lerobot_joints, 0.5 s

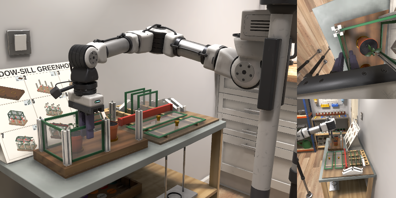R joints 0 102 -93 103 101 -85 15, 549 393 107, 0 -1 -100, 100 -4 0, 18. Torso joints 603. Base. Camera -202 957 446, 65 -72 -25, -74 -67 1
{"j1.pos": -0.3, "j2.pos": 101.9, "j3.pos": -92.6, "j4.pos": 103.0, "j5.pos": 101.0, "j6.pos": -85.3, "j7.pos": 15.0, "grip.pos": 17, "t1.pos": 603.5, "forward.pos": 0.0, "left.pos": 0.0, "turn_left.pos": 0.0}

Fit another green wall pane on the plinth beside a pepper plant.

{"j1.pos": 0.2, "j2.pos": 103.4, "j3.pos": -89.9, "j4.pos": 102.5, "j5.pos": 103.1, "j6.pos": -87.6, "j7.pos": 14.5, "grip.pos": 17, "t1.pos": 603.6, "forward.pos": -0.1, "left.pos": -0.2, "turn_left.pos": 0.0}
